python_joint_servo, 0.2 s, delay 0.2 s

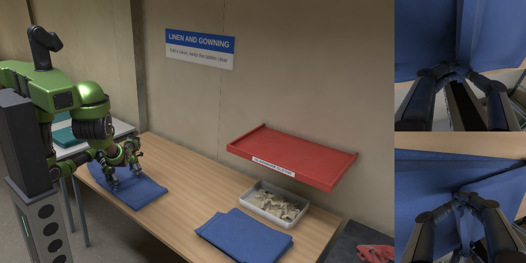R joints -42 36 46 16 -69 127, 515 156 46, 0 -35 -94, 1 -94 35, 0, tips 0 -8 143, 12 5 147, -12 9 146. L joints 16 -16 104 59 -102 81, 349 154 47, 0 -35 -94, 2 -94 35, 1, tips 0 10 142, 12 -8 145, -12 -8 144. Torso joints 690. Base. Camera -404 -1189 1107, 67 61 -43, 67 -74 1
right.servo_j([-0.730, 0.620, 0.804, 0.272, -1.208, 2.220])
right.gripper.move(0.000)
right.move_thumb(0.000, -0.008, 0.143)
right.move_index(0.012, 0.005, 0.147)
right.move_middle(-0.012, 0.009, 0.146)
left.servo_j([0.281, -0.275, 1.813, 1.034, -1.783, 1.410])
left.gripper.move(0.001)
left.move_thumb(0.000, 0.010, 0.142)
left.move_index(0.012, -0.008, 0.145)
left.move_middle(-0.012, -0.008, 0.144)
torso.move(0.690)
base.move(0.000, 0.000, 0.000)

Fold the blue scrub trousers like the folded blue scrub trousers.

right.servo_j([-0.738, 0.643, 0.750, 0.266, -1.180, 2.222])
right.move_thumb(0.000, 0.015, 0.130)
right.move_index(0.012, -0.017, 0.135)
right.move_middle(-0.012, -0.011, 0.136)
left.servo_j([0.301, -0.270, 1.794, 1.036, -1.793, 1.386])
left.gripper.move(0.000)
left.move_thumb(0.000, -0.011, 0.131)
left.move_index(0.012, 0.011, 0.136)
left.move_middle(-0.012, 0.007, 0.137)
